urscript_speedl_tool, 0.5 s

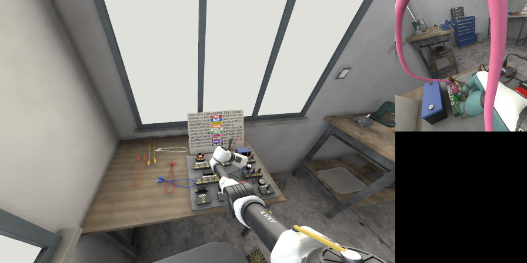R 301 681 576, 36 72 60, 87 -2 -50, 0, tips 12 35 125, 16 56 125, 7 45 63, -10 43 56, -22 42 51. Base. Camera 740, 0 62 78, 100 -1 0

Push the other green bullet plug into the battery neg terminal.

speedl(in_tool([-0.005, -0.001, 0.001, 0.00, 0.00, 0.00]), a=5)
rq_move(255)
set_thumb([0.000, 0.003, -0.002])
set_index([0.000, -0.003, -0.002])
set_middle([0.000, 0.000, 0.000])
set_ring([0.000, 0.000, 0.000])
set_little([0.000, 0.000, 0.000])
set_base([0.000, 0.000, 0.000])
